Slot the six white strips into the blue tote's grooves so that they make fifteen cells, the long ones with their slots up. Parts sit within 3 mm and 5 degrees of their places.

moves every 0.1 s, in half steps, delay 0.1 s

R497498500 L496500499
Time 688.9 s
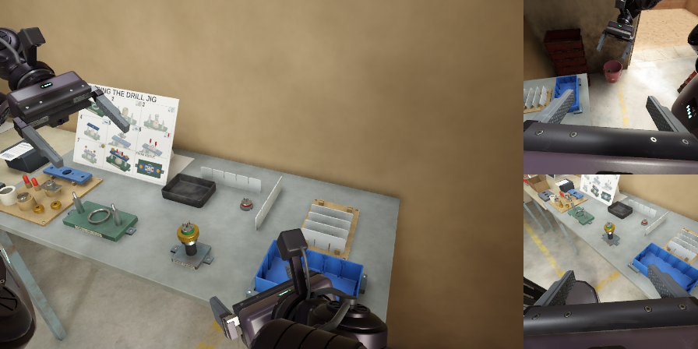C536 R495608327461557572588500548110e464538225 L431573367572551453443505418110e335586432

B502498495
L497498500 B505492484
R500500497 B510484468
L506500495 B515476454
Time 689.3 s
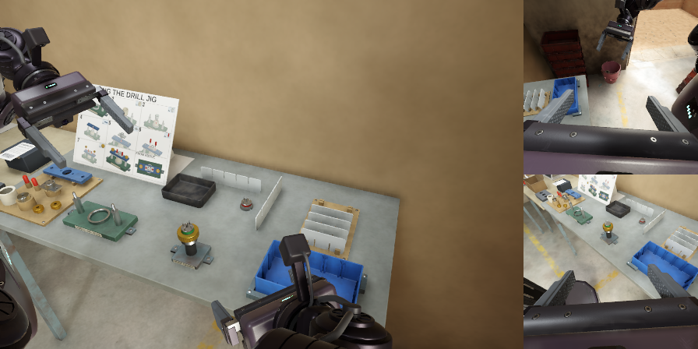C536 R497607323463558573589500545110e464538223 L435573366571550450440505420110e339586433

B518470443
B520466436
B521465432
B521466433
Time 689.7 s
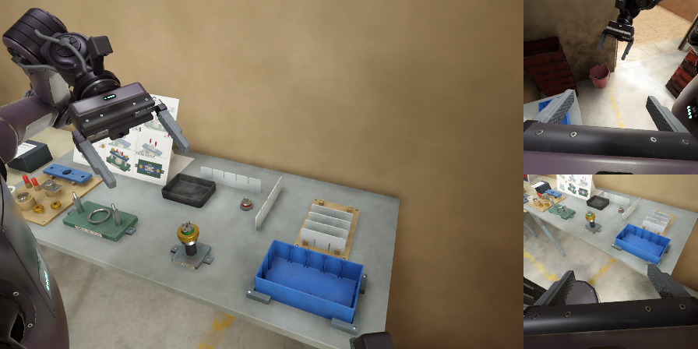C536 R515608297477557579596500528110e463538206 L462573350560551438426505432110e375586435

B519468437
B516472445
B513478457
B509486471
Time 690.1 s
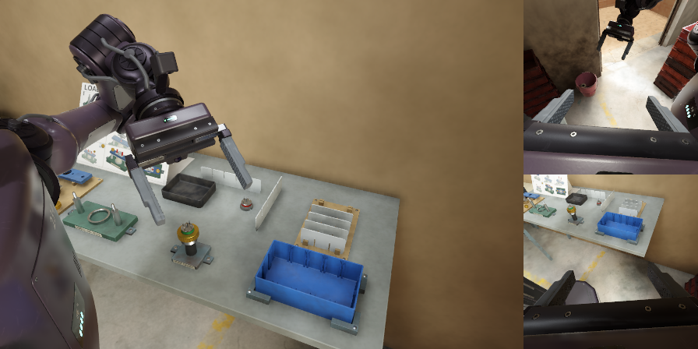C536 R525608268492557582600500510110e457538188 L483573330548551428415505447110e415586429

B504494487
hold
hold
hold
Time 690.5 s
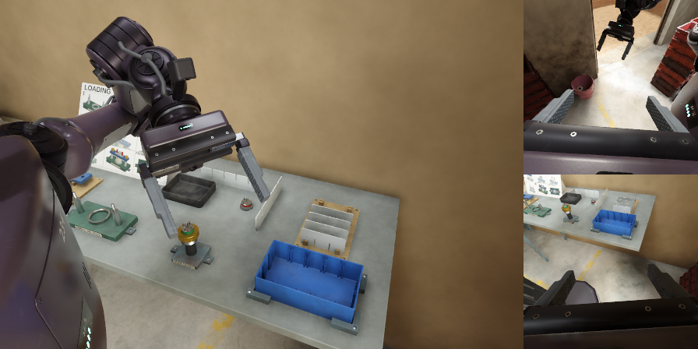C536 R526608263495557582600500506110e454538183 L486573326545551427413505450110e425586426

hold
hold
hold
hold
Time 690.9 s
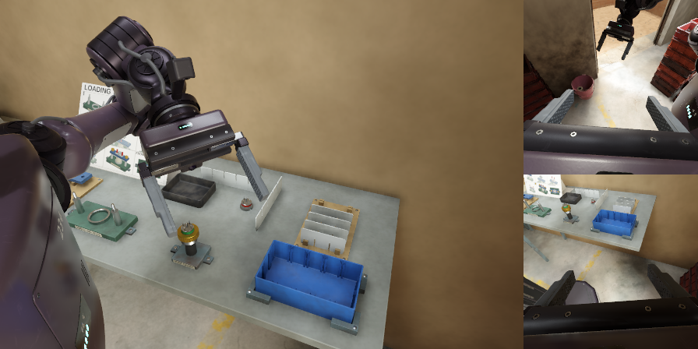C536 R527608263495557582600500506110e455538184 L486573326545551427413505450110e426586426

hold
hold
hold
L500500500
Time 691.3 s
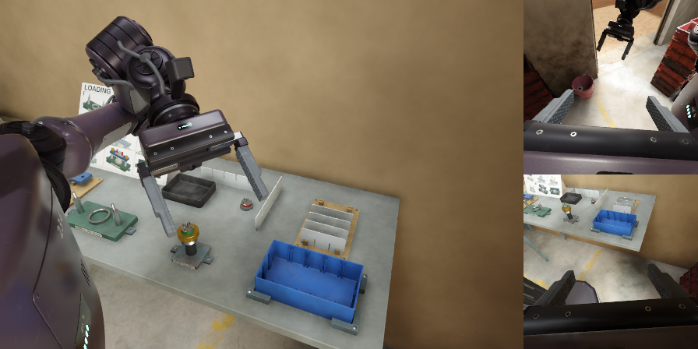C536 R526608263495557582600500506110e455538184 L486573326545551427413505450110e426586426

L504500503500500502500
L509500508499502504500
L518502512496502507500e498494502
L525504517496502509500e495490503
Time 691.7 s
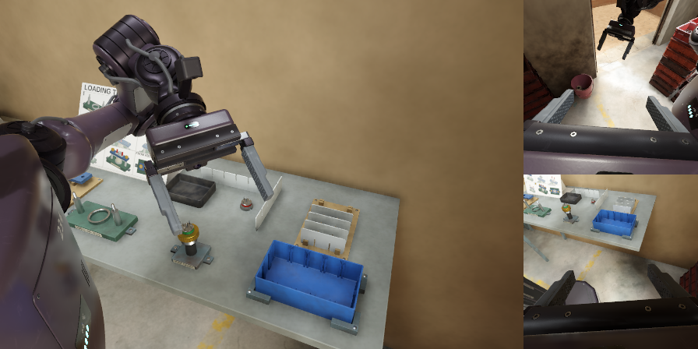C536 R527608263495557582600500506110e455538184 L488573327543552426413503451110e427586426

L534506525494502511500e493492503
L543512531493500513500e498492502
L551520539493500513500e500490502
L561528549491498514500e495488503
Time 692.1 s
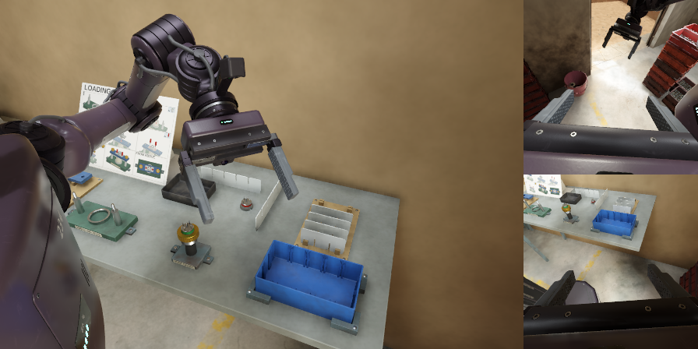C536 R526608263495557582600500506110e455538184 L497576333537552423413492452110e426584427

L567538563491494514500e493486505
L570552576493492515500e491488502
L571566590493490515500e494492501
L568578606493486513500e491492502
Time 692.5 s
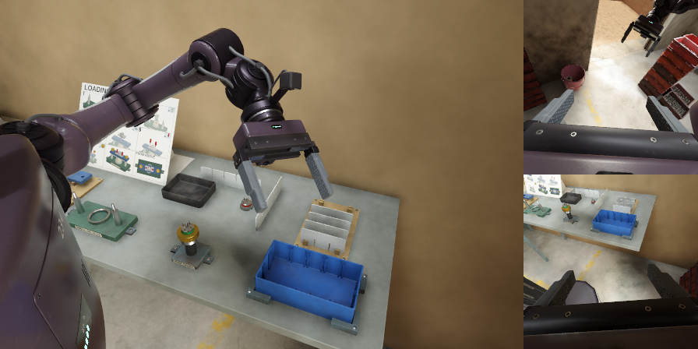C536 R527608263495557582600500506110e455538184 L513586348534551421416478450110e424581427

L560590623496482511500e487488503
L549602639498478510500e487490505
L533612654502476509500e487492503
L515618666507476507500e489488504
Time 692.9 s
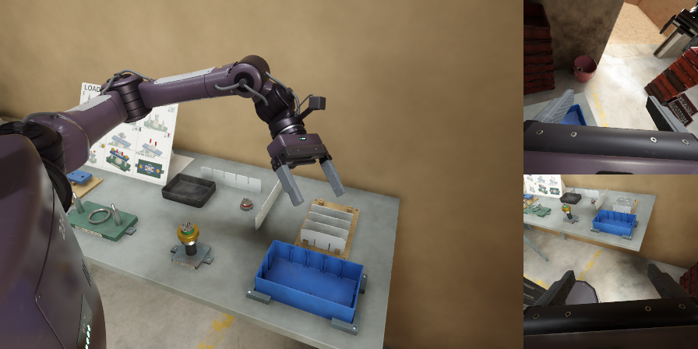C536 R527608263495557582600500506110e455538184 L526608377540552425427470439110e421579428

L494618678511474508500e487486501
L470614682513474507500e487492503
L448606683517476506500e486494499
L430598680521476506500e487494503
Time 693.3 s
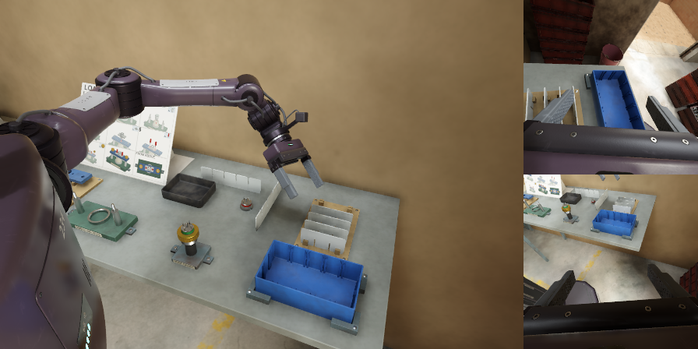C536 R527608263495557582600500506110e455538184 L523634417550560438441471425110e418577429

L415584672523478507500e487494501
L401570661523482507500e491494502
L396554648523484507500e492496500
L397540632523486507500e489496502
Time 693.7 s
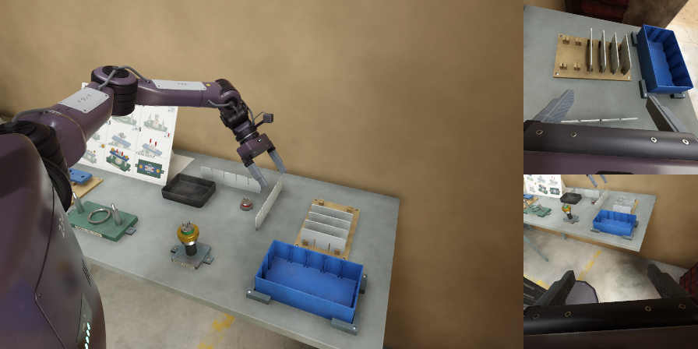C536 R526608263495557582600500506110e455538184 L504652455555571457455482413110e414575429

L399530612523488507500e488500500
L409518593521490506500e492502500
L419510575517492508500e496496501
L435504556515496507500
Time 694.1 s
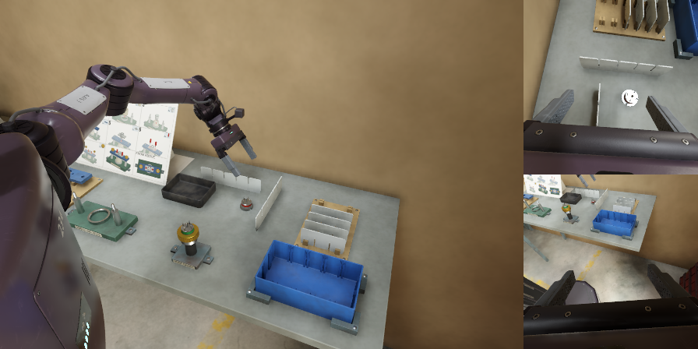C536 R526608263495557582600500506110e455538184 L482658479554580473463495407110e411575429

L453500539511496504500
L471500523
L486500509504500501500
L498498500502500500500
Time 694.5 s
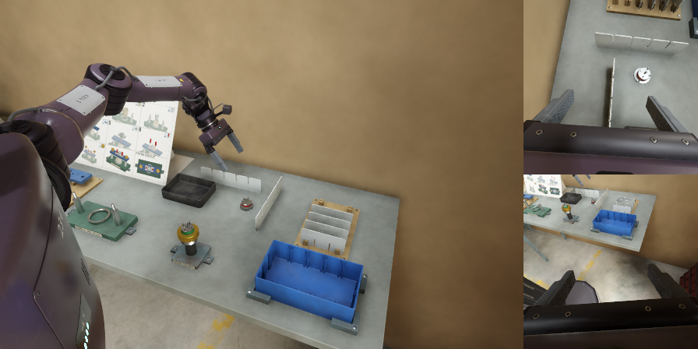C536 R526608263495557582600500506110e455538184 L473659488553583480465500406110e410574429

hold
hold
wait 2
L499496496
L499494494
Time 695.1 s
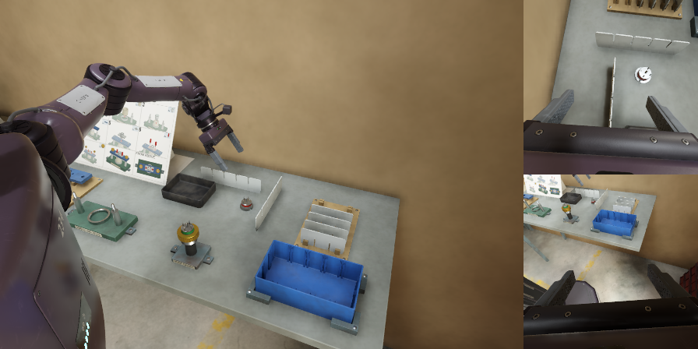C536 R526608263495557582600500506110e455538184 L473659488553583480465500406110e410574429

hold
hold
L496502497500500500460
L493524496500500500460
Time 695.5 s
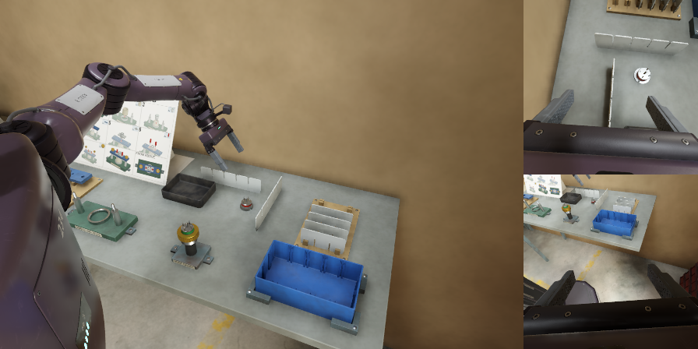C536 R526608263495557582600500506110e455538184 L473658487553583480465500406110e409574429

L489546496500500500460
L489560496
L495562497
L496552499502500500460
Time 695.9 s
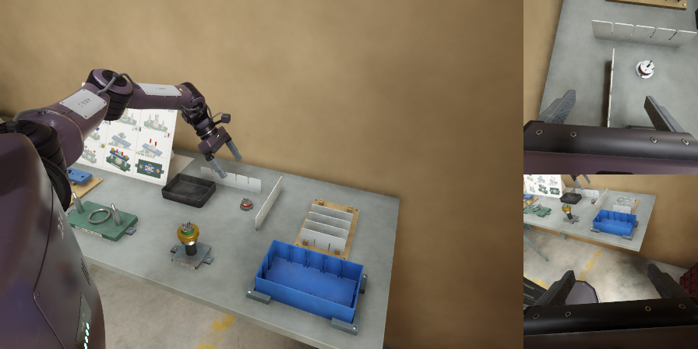C536 R526608263495557582600500506110e455538184 L471668487552583480465500406097e410578429

L496536499502500500460
L499518496500500500460
L498504498500500500468
hold
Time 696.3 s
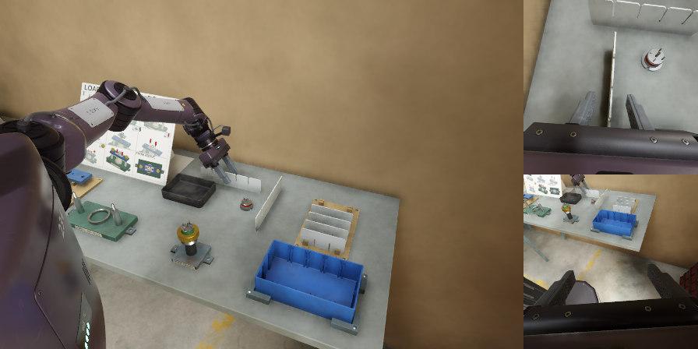C536 R526608263495557582600500506110e455538184 L471677487552583480464499407040e413584428

L498496498502500500475
hold
hold
hold
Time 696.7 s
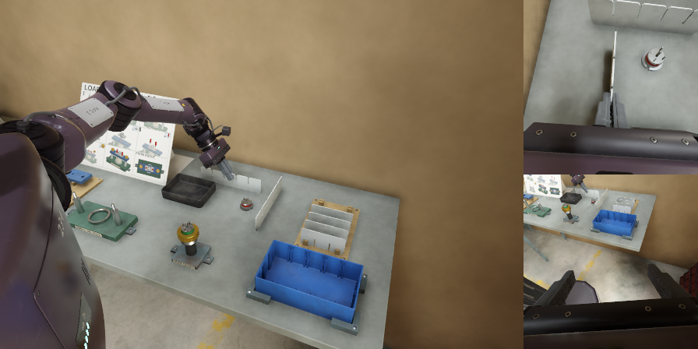C536 R526608263495557582600500506110e455538184 L471677487552583480464500407002e413584428

hold
hold
L500474498
L500446498
L498424498
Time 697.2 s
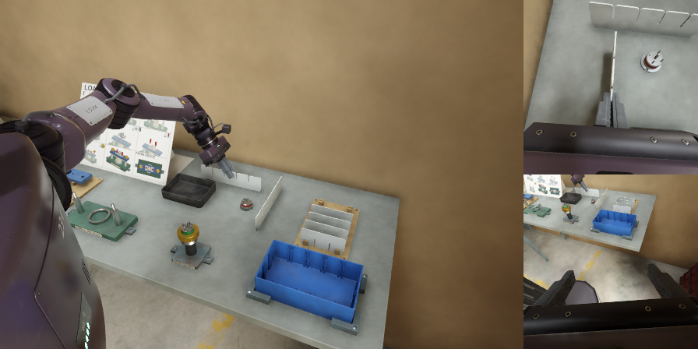C536 R526608264495557582600500506110e455538184 L472673487552583480464500407001e412583429

L500416490
L518428465
L535448438
L548470418
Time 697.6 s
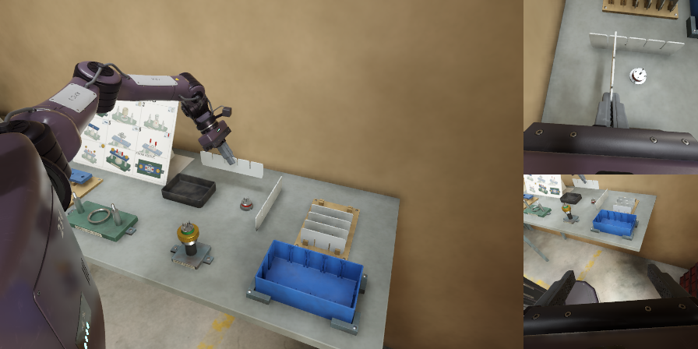C536 R526608263495557582600500506110e455538184 L474657482552583481465500406001e405573429

L553488411
L554496409
L554498407
L554498407
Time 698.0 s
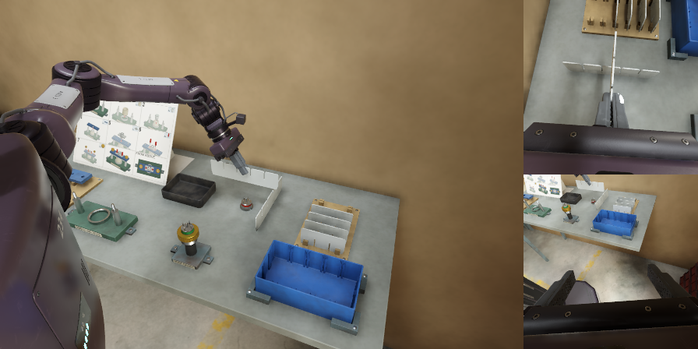C536 R526608263495557582600500506110e455538184 L486655463552583481465500407001e396572428

L554498409
L554498409
L554498409
L554498409
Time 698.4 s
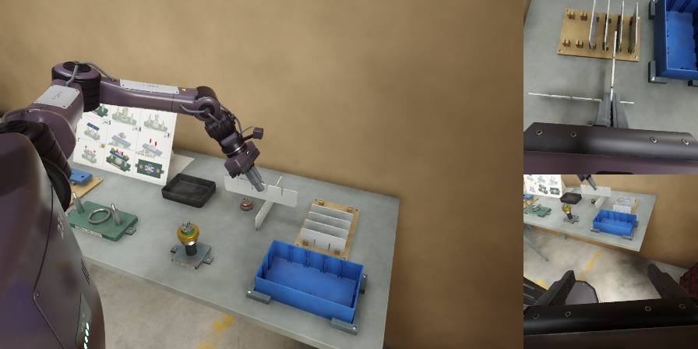C536 R526608263495557582600500506110e455538184 L499655442552583481465500407001e395573428

L554498409e536492505
L554496409e544488503
L553496411500502498500
L552498409
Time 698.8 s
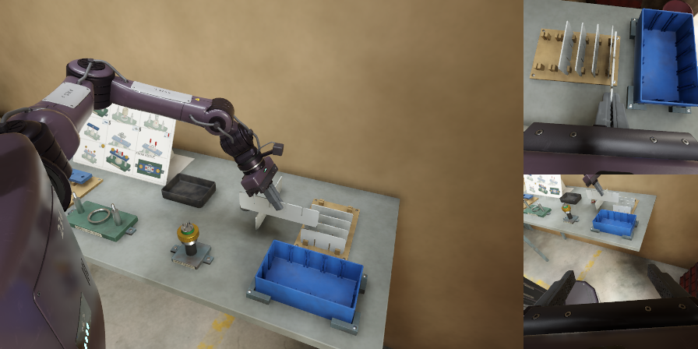C536 R526608263495557582600500506110e455538184 L511655422552583480464500407001e403571429

L552500409
L551498411
L550498414
L545500421
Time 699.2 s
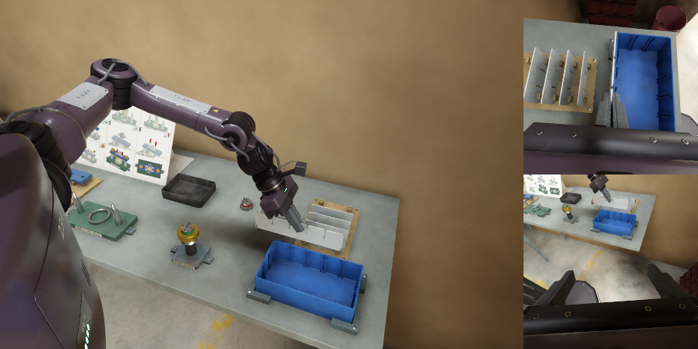C536 R526608263495557582600500506110e455538184 L523655402552583480464500407001e415571429

L538504434
L526510452
L517514469e536502493
L507510485
